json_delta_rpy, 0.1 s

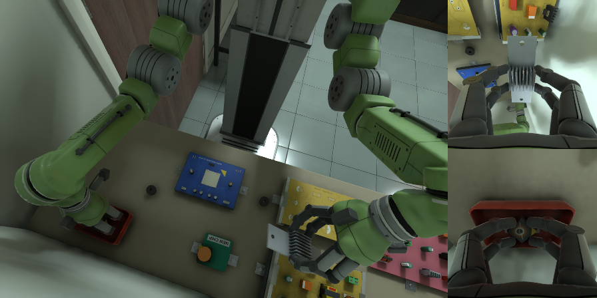R 634 -279 21, 16 -3 -99, 4 100 -2, 14, tips 18 -16 130, 18 14 131, -18 18 131, -18 -19 131. L 563 181 204, 34 -41 -85, 94 8 34, 38, tips 18 26 146, 18 -28 146, -18 -28 146, -18 26 146. Base. Camera 625 22 658, -41 -8 -91, -30 95 5

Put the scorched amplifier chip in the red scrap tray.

{"right": {"position": {"x": 0.0, "y": 0.0, "z": -2.4}, "rotation": {"roll": 0.0, "pitch": -0.1, "yaw": -0.2}, "grip": 0.00}, "left": {"grip": 0.18}}
